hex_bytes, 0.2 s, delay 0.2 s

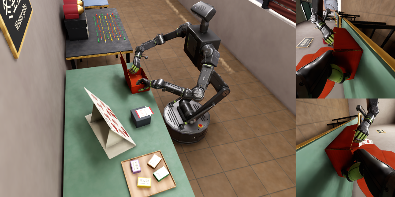R -111 1155 1573, -61 74 -29, 39 -5 -92, 8, tips 14 34 123, 21 57 124, 4 58 124, -13 56 121, -27 57 109. L -39 1160 1357, -75 65 -9, 21 12 -97, 15, tips 14 -31 124, 21 -60 125, 4 -60 124, -12 -59 122, -27 -60 109. Base. Camera 1198, 2 68 73, 100 -3 0

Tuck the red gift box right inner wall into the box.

8557F78447F67C97FCFFF8008008008008008008008008008008008008008008008017FF7FA800800800FFF800800800800800800800800800800800800800800800800800800
